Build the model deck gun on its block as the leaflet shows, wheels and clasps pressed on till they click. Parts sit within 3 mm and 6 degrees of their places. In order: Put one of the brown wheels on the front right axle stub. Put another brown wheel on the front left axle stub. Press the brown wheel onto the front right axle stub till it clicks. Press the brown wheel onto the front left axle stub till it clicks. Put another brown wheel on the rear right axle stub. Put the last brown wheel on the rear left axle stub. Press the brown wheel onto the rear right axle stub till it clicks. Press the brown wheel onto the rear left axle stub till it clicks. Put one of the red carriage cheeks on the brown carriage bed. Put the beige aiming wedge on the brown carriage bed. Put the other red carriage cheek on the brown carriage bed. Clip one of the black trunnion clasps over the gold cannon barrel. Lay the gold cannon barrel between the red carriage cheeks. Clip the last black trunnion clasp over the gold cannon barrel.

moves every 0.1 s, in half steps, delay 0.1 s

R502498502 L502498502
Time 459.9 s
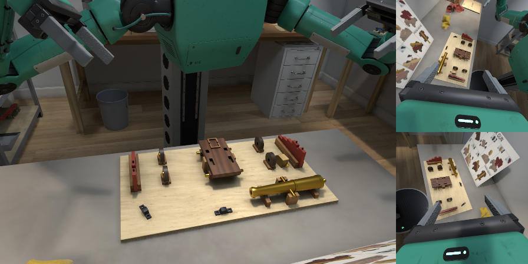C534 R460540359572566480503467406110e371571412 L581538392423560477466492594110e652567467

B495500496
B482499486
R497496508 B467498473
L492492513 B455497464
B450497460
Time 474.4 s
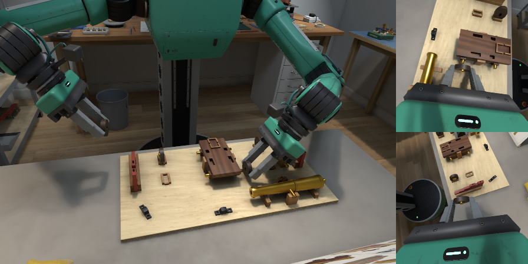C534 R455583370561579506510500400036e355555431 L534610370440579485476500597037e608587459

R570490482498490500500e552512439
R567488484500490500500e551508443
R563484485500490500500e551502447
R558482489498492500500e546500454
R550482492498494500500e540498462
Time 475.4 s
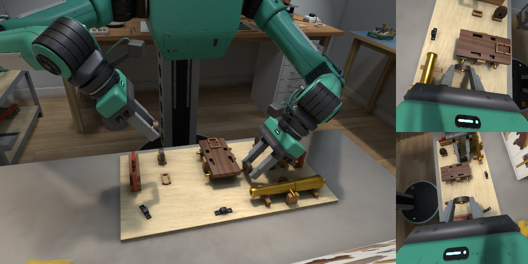C534 R480577364559580514523500403036e375555411 L534610370440579485476500597037e608586459

R504498503
hold
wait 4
R501498504
hold
hold
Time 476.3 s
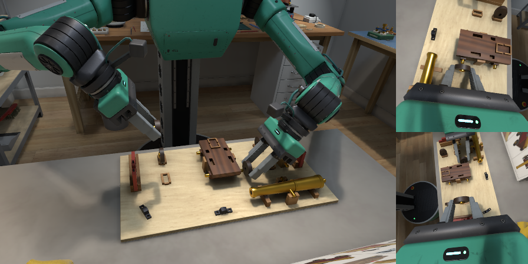C534 R481577364559579514523500403036e375555411 L534610370440579485476500597037e608586459

R508508501
R518520501
R532536501500500498500 L500500500
R542552501
R553568498498500498500
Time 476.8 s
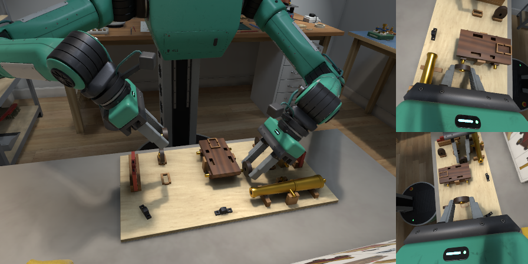C534 R487585363560579514524500403036e379559409 L534610370440579485476500597037e608586458

R561576497498500498500 L500498502
R561574499500500498500
R557568501500500498500
R544554501
R534538501498500498500
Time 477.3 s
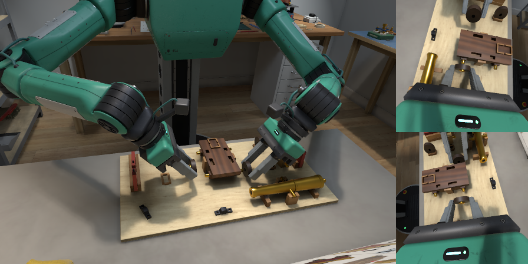C534 R502605362561578515524500403036e391569405 L534610370440579485476500597037e608586458

R520520501
R510508502
hold
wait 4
L500498502
R502498502 L498500500
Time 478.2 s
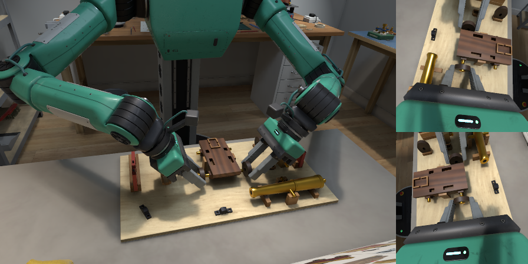C534 R505608362562577515524499403036e393571405 L534610370440579485476500597037e608586458

R506498501 L494500499
R508498501 L492500501
R510498504 L492500501
R509498505 L492498499
R508498503 L492498499
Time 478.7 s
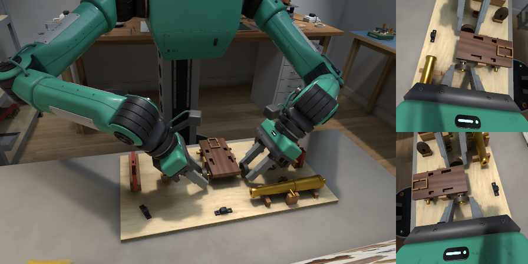C534 R507608362562577515524499403036e394571404 L532610370440579485476500597037e607587457

R506498503 L494498501
hold
hold
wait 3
R500498502500500500510 L500498502500500500510
R502498502500500500505 L500498502500500500505
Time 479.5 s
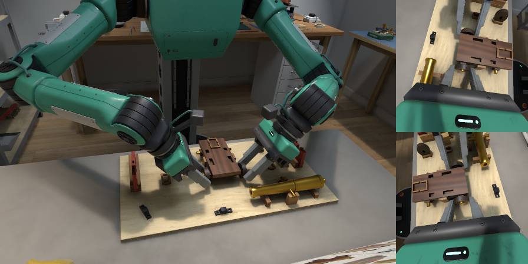C534 R508608363562577515524499403036e395571404 L531610369440579485476500597037e606587457

hold
hold
R494498501500500502500 L508498503
R484498498499500506500 L516496504
R482498497499500506500 L517496507
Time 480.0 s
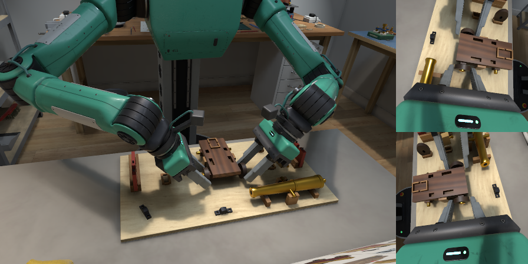C534 R507608362561578515524499403041e394571404 L532610369440579486476500597042e607586458

R488498500 L513498506
R494498501 L508498503
hold
hold
R502498502500500500480 L500498502498500500480
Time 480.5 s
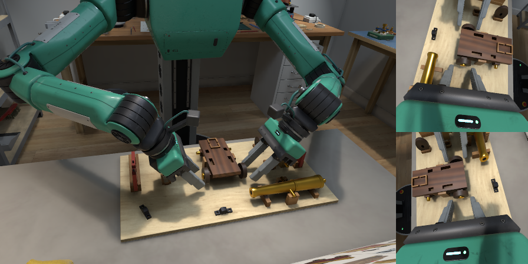C534 R505608362559579514524500403041e393570404 L534610370440579486476500597042e608586458

hold
hold
hold
hold
R506498503 L494498501
R511498506 L488498500
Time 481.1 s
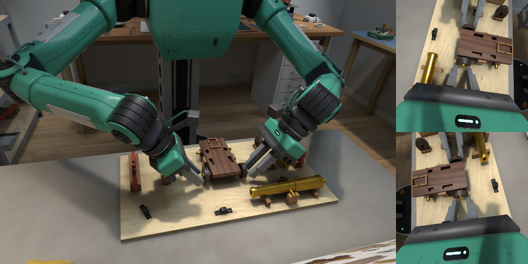C534 R505608362559579515524500403021e394570404 L533610370440579485476501597022e608586458

R515498506 L484498498
R519496507 L480498497
R525496510 L474496498
R528498513 L472496500
R528496513 L470498499
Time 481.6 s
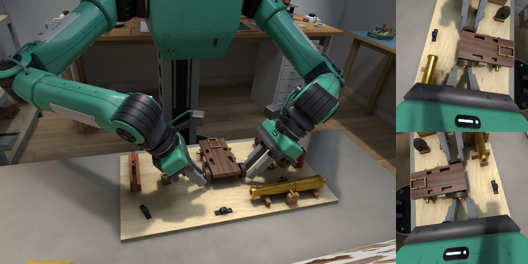C534 R506608362558581514523500403021e395570403 L533610369442580485476500597022e607586457

R526496512 L472498500
R519498511 L478496501
R511498510e502500498 L487496504
R503498507 L495498505
R497498504 L503500505
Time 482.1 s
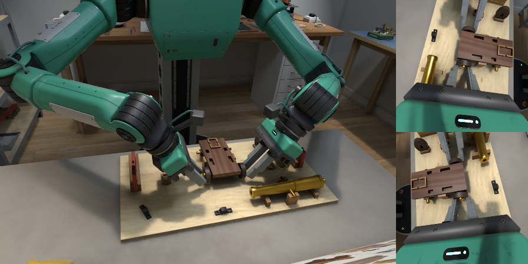C534 R506608362558580514524500403021e394569403 L533610370441580485476500597022e607586458

R496498501 L506498503
R496498499500500500525 L504498503500500502525
hold
R500498502 L502498502
hold
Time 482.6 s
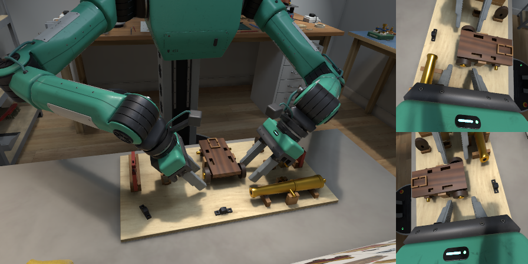C534 R505608362559580515524500403046e394569404 L533610370440579485476500597047e608586458

R502498502 L500498502
R507498505 L492498501
R513498506 L486498500
R514496504 L488498498
hold
